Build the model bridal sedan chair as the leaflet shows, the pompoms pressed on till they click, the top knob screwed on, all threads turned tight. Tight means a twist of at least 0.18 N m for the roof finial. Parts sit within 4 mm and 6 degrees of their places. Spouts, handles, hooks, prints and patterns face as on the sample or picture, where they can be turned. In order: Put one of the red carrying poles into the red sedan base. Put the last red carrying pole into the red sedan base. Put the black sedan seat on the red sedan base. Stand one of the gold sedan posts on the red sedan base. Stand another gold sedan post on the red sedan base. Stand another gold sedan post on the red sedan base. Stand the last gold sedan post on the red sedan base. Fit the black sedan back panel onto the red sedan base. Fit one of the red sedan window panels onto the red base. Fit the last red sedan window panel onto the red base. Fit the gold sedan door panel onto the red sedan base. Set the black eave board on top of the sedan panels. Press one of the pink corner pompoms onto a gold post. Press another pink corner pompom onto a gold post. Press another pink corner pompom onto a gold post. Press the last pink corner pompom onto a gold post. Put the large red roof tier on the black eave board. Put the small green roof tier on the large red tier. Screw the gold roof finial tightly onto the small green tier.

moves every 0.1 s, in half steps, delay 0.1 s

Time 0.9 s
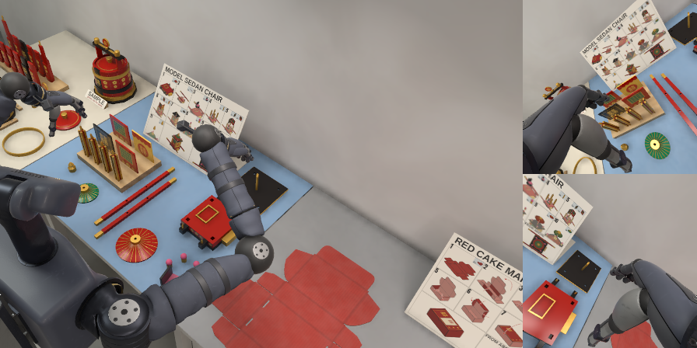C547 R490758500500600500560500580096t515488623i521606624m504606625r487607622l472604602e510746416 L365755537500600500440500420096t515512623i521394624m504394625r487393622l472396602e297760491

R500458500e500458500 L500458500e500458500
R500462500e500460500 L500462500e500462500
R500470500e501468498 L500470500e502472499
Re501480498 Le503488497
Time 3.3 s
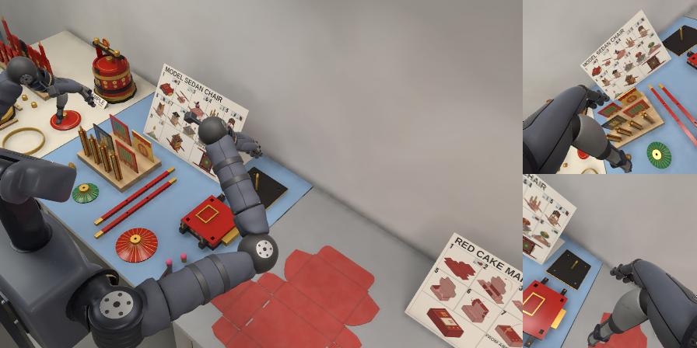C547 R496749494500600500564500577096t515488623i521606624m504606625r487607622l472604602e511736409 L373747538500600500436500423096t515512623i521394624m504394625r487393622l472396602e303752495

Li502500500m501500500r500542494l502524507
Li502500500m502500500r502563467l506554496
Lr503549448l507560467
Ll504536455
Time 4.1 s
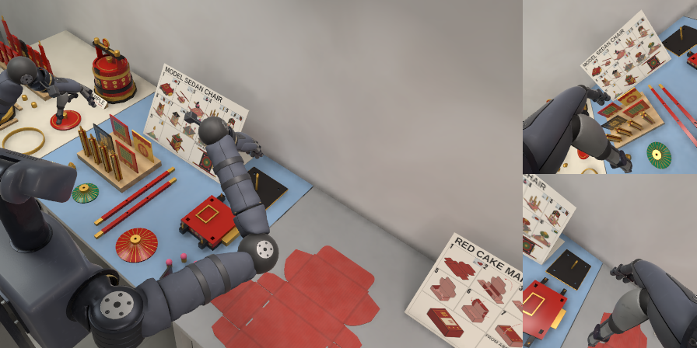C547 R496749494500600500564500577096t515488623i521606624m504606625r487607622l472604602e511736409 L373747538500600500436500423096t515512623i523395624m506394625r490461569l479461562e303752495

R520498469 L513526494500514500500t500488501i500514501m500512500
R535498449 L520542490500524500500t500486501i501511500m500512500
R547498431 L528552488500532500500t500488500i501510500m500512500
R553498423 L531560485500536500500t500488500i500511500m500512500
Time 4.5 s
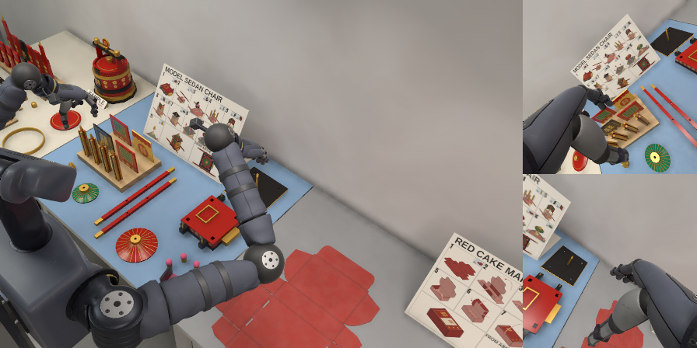C547 R503749484500600500564500577096t515488623i521606624m504606625r487607622l472604602e517738399 L377755537500600500424500435071t515496624i524412626m506409625r490460566l479461560e305759494

R554496420 L533562484500538500500t500487500i500511500m500512500
R554496420 L531564485500538500500t500488500i500511500m500512500
R554498420e523502412 L530564487500536500500t500495500i500502500m500502500
R554498420e518498410 L532564487500536500500t501481496i499510498m500509497r500499498l500500498
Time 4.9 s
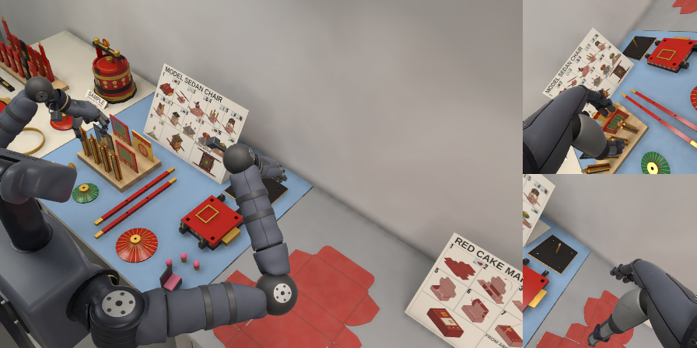C547 R515749467500600500564500577096t515488623i521606624m504606625r487607622l472604602e523740381 L384769534500600500409500459044t515482624i524424626m506423625r490460566l479461560e308768492

R556496420 L533564484499538498500t500498500i500503500m501504500r500499500l499500500
R554496420 L531562485499538498500t501489498i499509499m500508499r500500499l500500499
R551498423 L532562487500536500500t499506501i500498500m500499501r500500501l500500501
R542498436 L532562487502536499500i500497500
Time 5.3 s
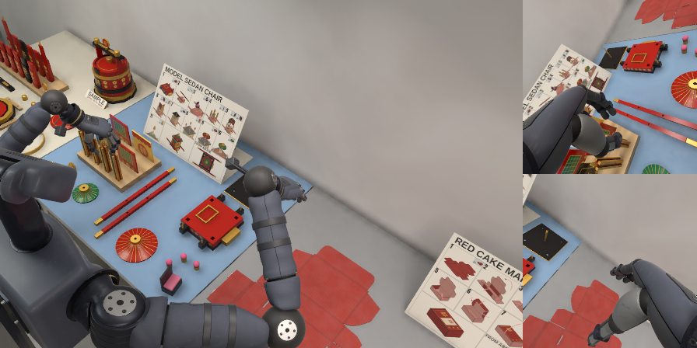C547 R527748449500600500564500577096t515488623i521606624m504606625r487607622l472604602e525740362 L391783530500600500401500487028t516473623i523431625m506429624r490460565l479461559e311773490

R532498452 L530564487502538499500
R521498471 L530564487500538500500t500503501
L532564487500536500500
L532564487500536500500
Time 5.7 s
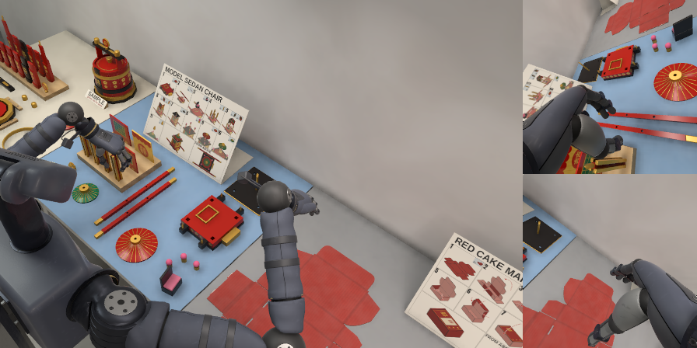C547 R532748442500600500564500577096t515488623i521606624m504606625r487607622l472604602e524740354 L398798527500600500401500516038t515480624i523427625m506427625r490459566l478461560e317778490

L532564487500536500500
R500500500 L532562487499536498500
L531564485499538498500
L529566486500538500500
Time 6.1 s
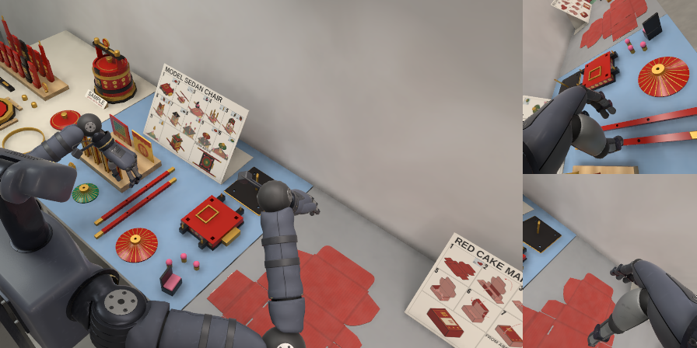C547 R532748442500600500564500577096t515488623i521606624m504606625r487607622l472604602e524740354 L405812525500600500410500543038t515480625i523427625m506426625r490459566l478461560e325783491

L528568488500536500500
L523564492502530499500
L515556494502522499500
L507536496500514500500
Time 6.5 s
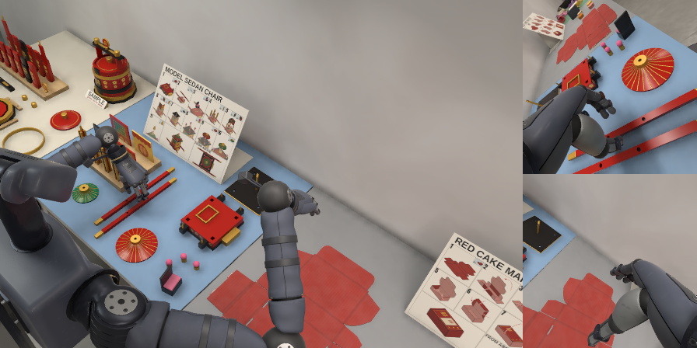C547 R532748442500600500564500577096t515488623i521606624m504606625r487607622l472604602e524740354 L410826523500600500422500562038t515480625i523427625m506426625r490459566l478461560e333787492

L501514498
hold
hold
hold
hold
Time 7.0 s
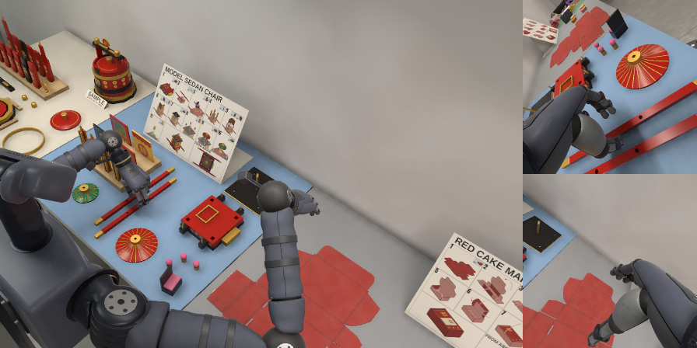C547 R532748442500600500564500577096t515488623i521606624m504606625r487607622l472604602e524740354 L410828522500600500423500564038t515480625i523427625m506426625r490459566l478461560e334787492

L501512502t500494499i500504500m500504500
L501526502t500494499
L501532502t500495500i500504500m500504500
L499532502t500497500i500504500m500504500
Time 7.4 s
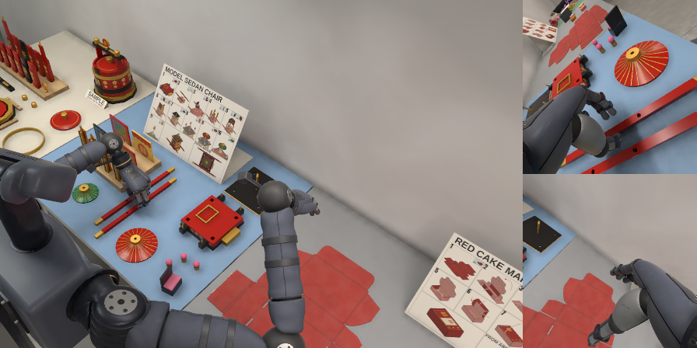C547 R532748442500600500564500577096t515488623i521606624m504606625r487607622l472604602e524740354 L410832523500600500423500564029t515474624i523431625m506430625r490459566l478461560e335788491

L500528500t500497500i500504500m500504500
L499520498t500497500i500504500m500504500
Lt500497500i500504500m500504500
L500502500t500497500i500504500m500504500
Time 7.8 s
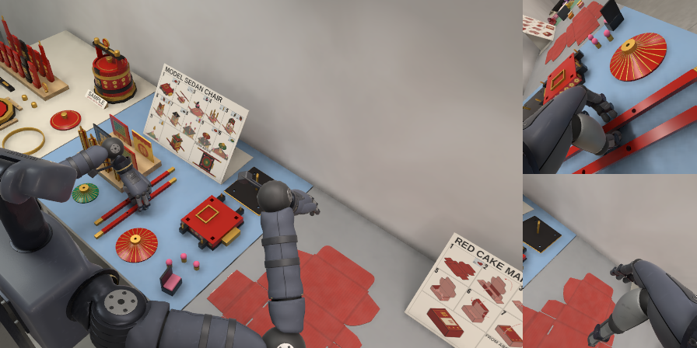C547 R532748442500600500564500577096t515488623i521606624m504606625r487607622l472604602e524740354 L410837523500600500423500564021t515471624i523436625m506436625r490459566l478461560e335789490

Lt500497500i500504500m500504500
Lt500496500i500504500m500504500
Lt500496500i500505500m500504500
Lt500496500i500505500m500504500
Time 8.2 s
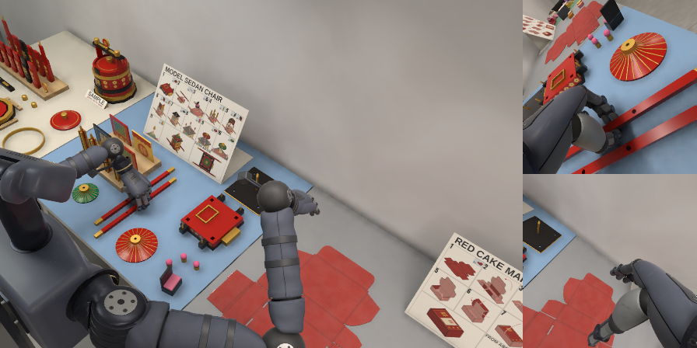C547 R532748442500600500564500577096t515488623i521606624m504606625r487607622l472604602e524740354 L410837523500600500423500564013t515469624i523441625m506441625r490459566l478461560e335789490

Lt500499500i500503500m500505500
Lt500497499m500501499
Lt500491497i499503498m500502498r500500499l500500499
Lt501485496i499506498m500504498r500500497l501500497
Lt501484495i499507497m500506497
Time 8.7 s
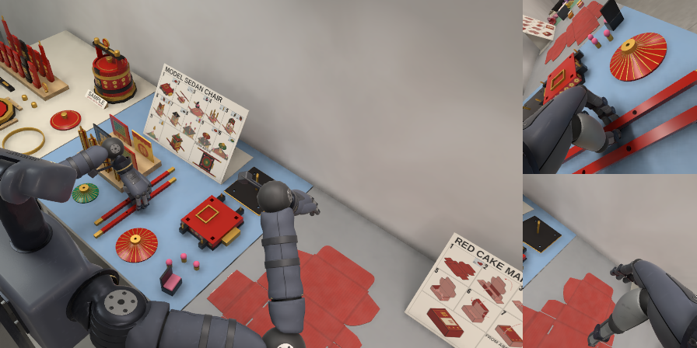C547 R532748442500600500564500577096t515488623i521606624m504606625r487607622l472604602e524740354 L410837523500600500423500564011t515468624i523442625m506442625r490459565l478461559e335789490

Lr500500497l501499497
Lr500500497
Ll500500498
Lr500500497l500500498
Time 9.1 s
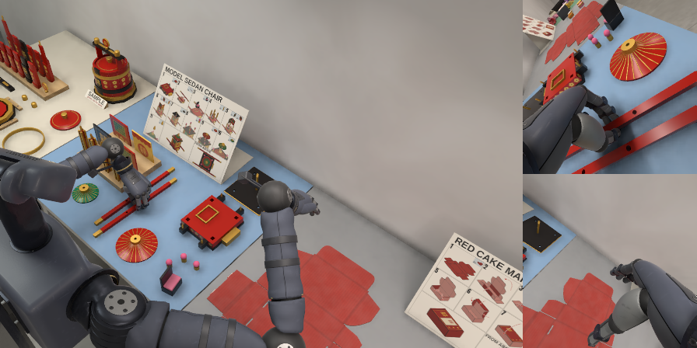C547 R532748442500600500564500577096t515488623i521606624m504606625r487607622l472604602e524740354 L410837523500600500423500564010t515467624i524443625m507442625r490460561l479460555e335789490

L500498500
L502478499500498500500t502486496r500499497l500499498
L503456497500492500500
L514446490500482500500
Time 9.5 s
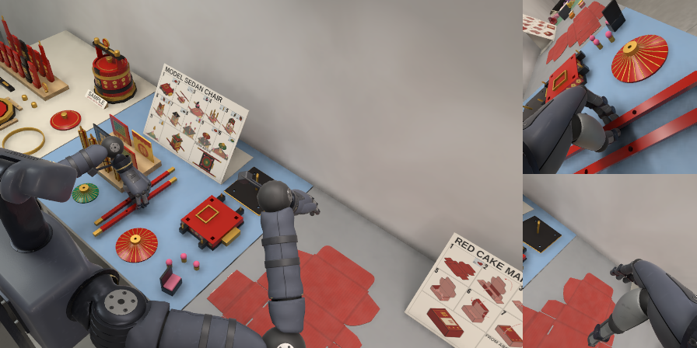C547 R532748442500600500564500577096t515488623i521606624m504606625r487607622l472604602e524740354 L411832523500600500422500562010t515467624i524443625m507442625r491459558l479460553e334788491

L526450482500472500500r499499498l500499499e493508491
L535460478500466500500e498514486
L539470475500464500500e501514483
L541480474500464500500
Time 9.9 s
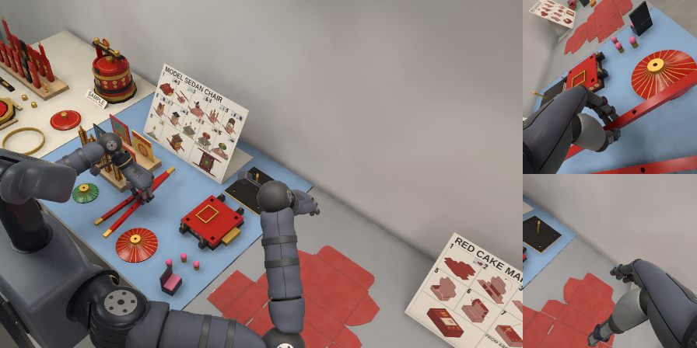C547 R532748442500600500564500577096t515488623i521606624m504606625r487607622l472604602e524740354 L418823518500600500409500542010t515467624i524443625m507442625r490458556l478459552e334790488

L542486472500464500500
L542488472500464500500
L542490472500464500500
L542492472500466500500
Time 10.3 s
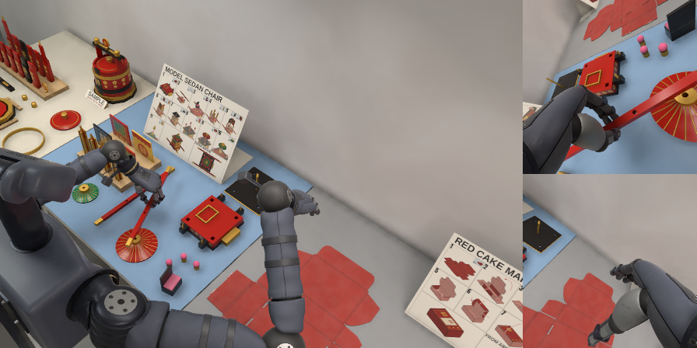C547 R532748442500600500564500577096t515488623i521606624m504606625r487607622l472604602e524740354 L427820512499600500401499515010t515467624i524443625m507442625r490458556l478459551e336794485

L542492472500466500500
L542494472500464500500
L542496472500464500500
L542496472500466500500
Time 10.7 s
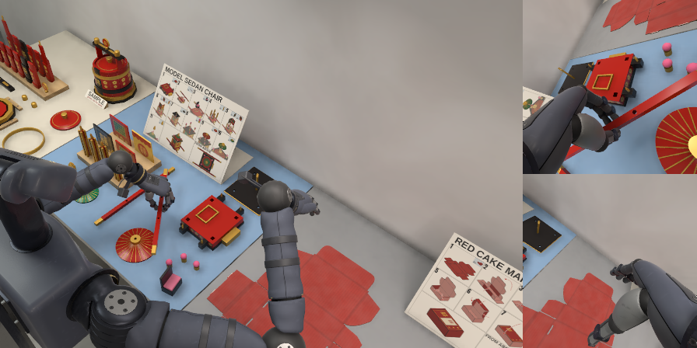C547 R532748442500600500564500577096t515488623i521606624m504606625r487607622l472604602e524740354 L436819506499600500401499488010t515467624i524443625m507442625r490458556l478459551e343799480

L542496472502466499500
L542494472502464499500
L542496472500464500500
L542496472500464500500
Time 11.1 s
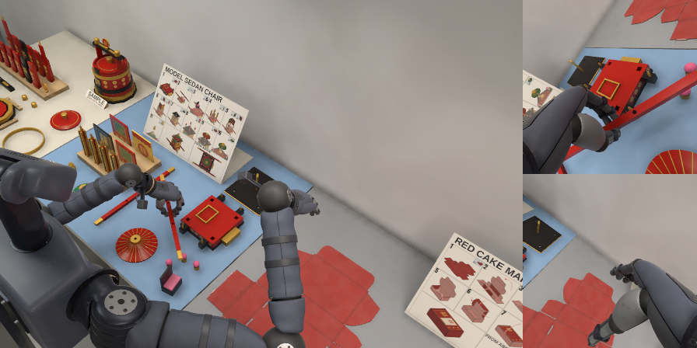C547 R532748442500600500564500577096t515488623i521606624m504606625r487607622l472604602e524740354 L446818500500600500407500462010t515467624i524443625m507442625r490458556l478459551e353804474

L542496472500464500500
L542498472500464500500e553510475
L542500472500466500500e547502489
L541504474502466499500e543496496
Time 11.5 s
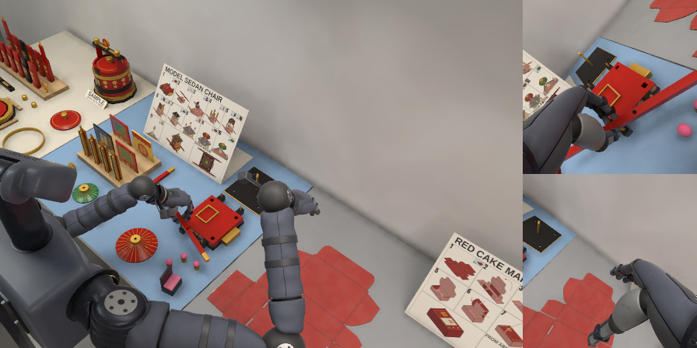C547 R532748442500600500564500577096t515488623i521606624m504606625r487607622l472604602e524740354 L455818494500600499421500439010t515467624i524443625m507442625r490458556l478459551e365806469

L539510477502468499500e539494499
L528518480500474500500e528494505
L517522487500482500500e513494509
L509516493500490500500e506496507
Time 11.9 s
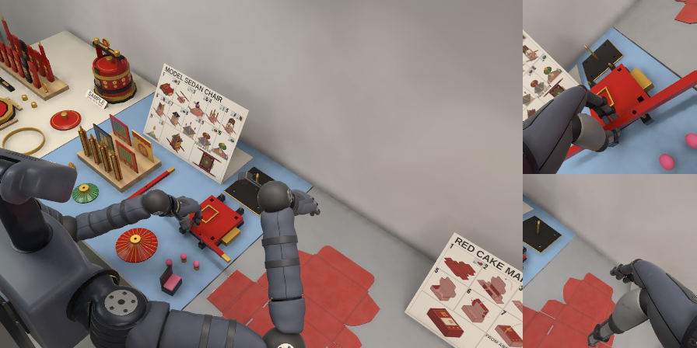C547 R532748442500600500564500577096t515488623i521606624m504606625r487607622l472604602e524740354 L462822489500600500435500424010t515467624i524442625m507442625r490458556l478459551e371805469

L502504499
hold
hold
hold
L498504501e495498505
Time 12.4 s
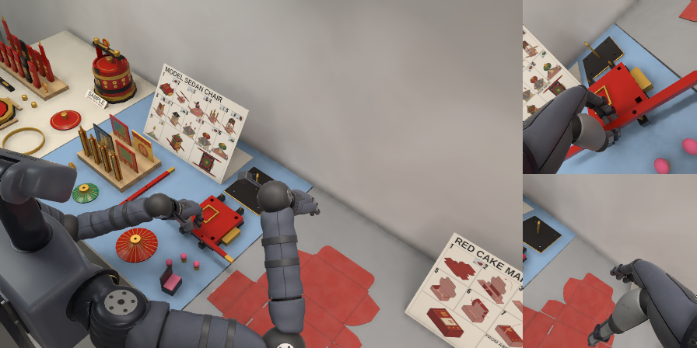C547 R532748442500600500564500577096t515488623i521606624m504606625r487607622l472604602e524740354 L462822489500600500436500423010t515467624i524442625m507442625r490458556l478459551e371804470

L496508501500498500500e491496513
L496510501e492494515
L496510501e493494512
L498510501e494498508
